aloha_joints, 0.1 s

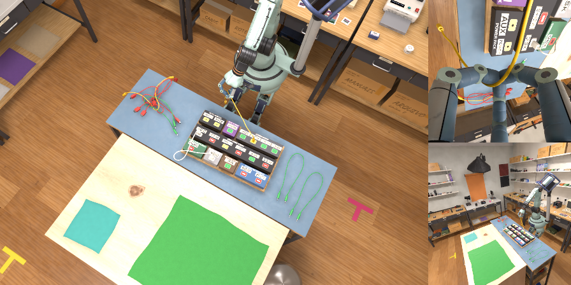R joints -5 -20 138 -21 32 40, 330 -15 207, 39 -14 -91, 86 -30 42, 0, tips 0 -6 132, 5 2 133, -5 2 133. Torso joints 255. Base. Camera 1096 351 1626, -34 -18 -92, -52 85 2
[-0.093, -0.347, 2.412, -0.371, 0.560, 0.704, 0.00, 0.000, -0.006, 0.132, 0.005, 0.002, 0.133, -0.005, 0.002, 0.133, 0.255, 0.000, 0.000, 0.000]

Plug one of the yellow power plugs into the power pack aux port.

[-0.156, -0.396, 2.423, -0.494, 0.556, 0.856, 0.20, 0.000, 0.015, 0.113, -0.023, -0.013, 0.098, 0.023, -0.013, 0.099, 0.255, 0.000, 0.000, 0.000]
